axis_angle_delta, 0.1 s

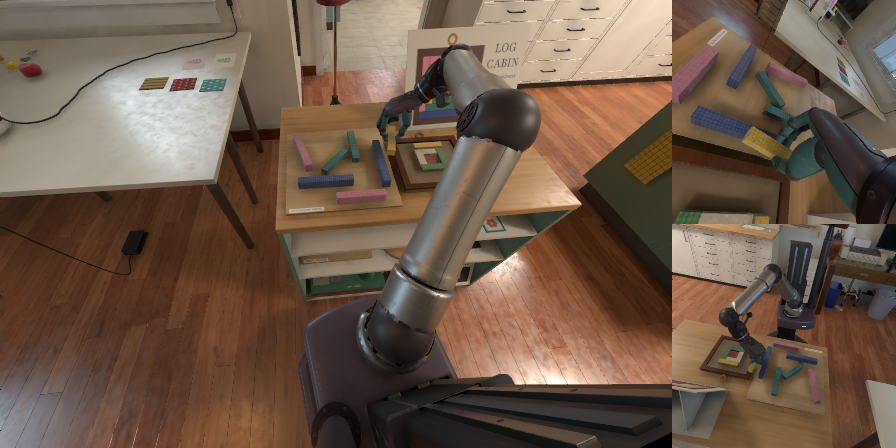R 584 -214 85, 1 0 -100, 41 91 1, 19, tips 15 29 124, 24 62 126, 7 63 125, -10 43 56, -22 42 51. Base. Camera 10 133 560, 53 -15 -83, -28 -96 0

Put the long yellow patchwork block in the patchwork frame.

position: -3.7 -4.9 -1.1; rotation: 0.02 0.05 1.00 10.5; gripper: 0.4; thumb: 0.2 1.3 -0.3; index: -0.1 -0.7 -0.2; middle: 0.0 -0.6 -0.2; ring: 0.0 0.0 0.0; little: 0.1 -0.1 0.0
